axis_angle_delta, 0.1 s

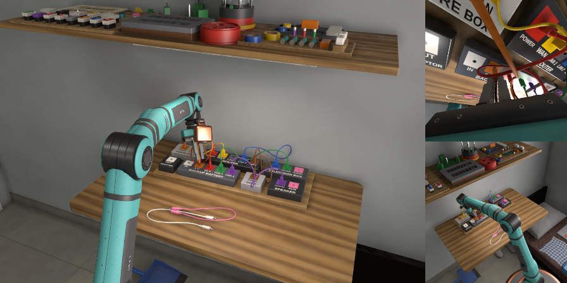R 766 211 87, -20 -36 -91, 87 -49 0, 9. Base. Camera -248 -594 864, 71 52 -48, 59 -81 1

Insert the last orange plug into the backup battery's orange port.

position: -0.3 -0.2 0.0; rotation: 0.59 -0.80 0.10 0.1; gripper: 0.0
base: 0.0 0.0 0.0
